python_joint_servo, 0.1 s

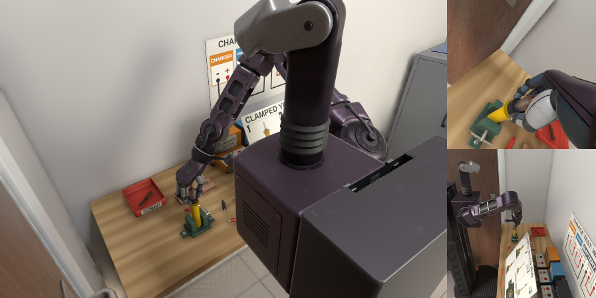R joints 121 10 -141 119 -19 3 120, 364 62 126, -1 0 -100, -3 100 0, 17, tips 11 24 104, 21 55 105, 2 53 104, -8 34 51, -17 33 46. Torso joints 654. Base. Camera -190 265 697, 71 -40 -58, -52 -85 -6
arm.servo_j([2.118, 0.175, -2.469, 2.079, -0.339, 0.056, 2.098])
arm.gripper.move(0.017)
arm.move_thumb(0.011, 0.024, 0.104)
arm.move_index(0.021, 0.055, 0.105)
arm.move_middle(0.002, 0.053, 0.104)
arm.move_ring(-0.008, 0.034, 0.051)
arm.move_little(-0.017, 0.033, 0.046)
torso.move(0.654)
base.move(0.000, 0.000, 0.000)

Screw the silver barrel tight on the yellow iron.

arm.servo_j([2.231, 0.021, -2.551, 2.249, -0.013, -0.374, 2.301])
arm.gripper.move(0.003)
arm.move_thumb(0.015, 0.042, 0.098)
arm.move_index(0.018, 0.045, 0.102)
arm.move_middle(0.005, 0.047, 0.102)
arm.move_ring(-0.008, 0.034, 0.049)
arm.move_little(-0.018, 0.033, 0.044)
